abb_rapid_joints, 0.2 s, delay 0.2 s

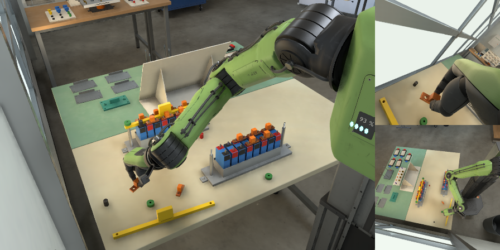R joints -26 51 116 -91 103, 307 -488 184, 2 -15 -99, 18 -97 15, 4, tips 15 32 124, 16 57 125, 6 45 63, -10 43 56. Torso joints 907. Base. Camera 588 142 879, -48 -64 -60, -78 62 -4
MoveAbsJ [-26.1,51.1,115.6,-91.0,102.7], vmax, fine, tool0;
g_MoveTo 3.5;
Set_thumb [14.9,32.5,123.9];
Set_index [15.9,56.8,125.5];
Set_middle [6.3,45.3,63.3];
Set_ring [-10.0,42.8,56.1];
Set_torso [906.6];
Set_base [0.0,0.0,0.0];

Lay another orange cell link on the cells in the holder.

MoveAbsJ [-38.7,51.5,127.9,-94.5,112.7], vmax, fine, tool0;
g_MoveTo 0.0;
Set_thumb [17.0,49.6,118.2];
Set_index [18.7,40.0,118.6];
Set_middle [6.3,45.2,63.1];
Set_base [0.1,0.0,0.0];
